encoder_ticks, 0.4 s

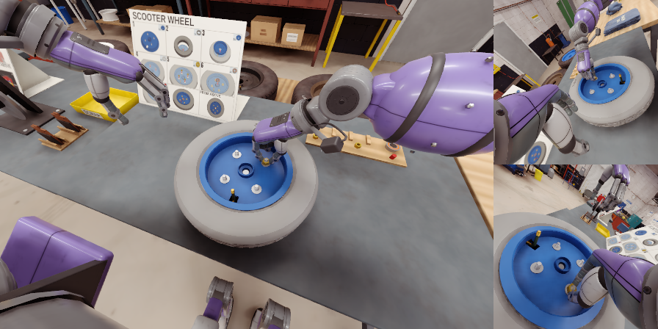R joints 123 29 -98 107 98 -47 -16, 441 61 74, 1 0 -100, 0 100 0, 3, tips 15 34 124, 16 59 125, 6 43 70, -10 41 62. L joints 149 99 -96 125 112 -75 -22, 373 317 197, 0 0 -100, -64 76 0, 60, tips 15 -9 124, 21 -85 125, 4 -84 125, -12 -85 122. Torso joints 343. Base. Head 19 55. Camera 179 24 412, 55 19 -81, 33 -94 0
3450,2375,933,3267,3158,1518,1867,3,15,34,124,16,59,125,6,43,70,-10,41,62,3744,3176,954,3468,3326,1200,1797,60,15,-9,124,21,-85,125,4,-84,125,-12,-85,122,343,0,0,2048,2265,2668

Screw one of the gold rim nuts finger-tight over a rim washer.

3490,2382,893,3317,3050,1558,2079,0,18,58,114,20,36,115,6,44,66,-10,41,58,3746,3175,957,3468,3328,1197,1798,60,15,-9,124,21,-85,125,4,-84,125,-12,-84,122,341,0,0,2048,2265,2668
